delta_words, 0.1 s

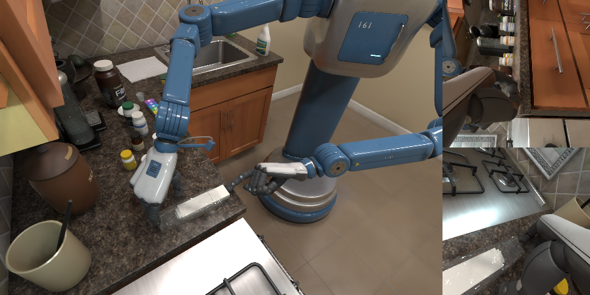R -148 610 359, 3 100 7, -45 7 -89, 55, tips 21 14 177, 21 119 178, 9 62 106, -14 57 94, -30 56 85. L 114 635 384, -51 63 -59, 85 25 -47, 0, tips 47 -111 134, 41 -156 172, 8 -57 91, -14 -53 83, -31 -53 77. Camera 642, 1 70 71, 100 -2 0

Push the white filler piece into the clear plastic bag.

R right 0 open 1t500500500i500500500m500500499r500500500l500500499 L left 6 up 1 near 3t500500500i500500500m500501501r500500500l500500501
